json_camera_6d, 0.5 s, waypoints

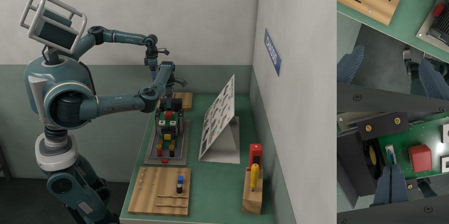R 4 -35 1705, 4 86 51, -10 51 -85, 1. L -82 -196 1860, 5 86 51, 11 50 -86, 84. Base. Camera 995, -4 -86 -51
{"right": {"position": [0.004, -0.035, 1.705], "rotation": [0.994, 0.017, -0.110, -0.104, 0.512, -0.853], "gripper": 0.001}, "left": {"position": [-0.082, -0.196, 1.860], "rotation": [0.993, -0.097, 0.073, 0.112, 0.503, -0.857], "gripper": 0.084}, "base": [0.000, 0.000, 0.000]}

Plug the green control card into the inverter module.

{"right": {"position": [0.004, -0.024, 1.712], "rotation": [0.995, 0.012, -0.103, -0.095, 0.512, -0.854], "gripper": 0.000}, "left": {"position": [-0.082, -0.196, 1.860], "rotation": [0.993, -0.097, 0.073, 0.112, 0.503, -0.857], "gripper": 0.084}, "base": [0.000, 0.000, 0.000]}
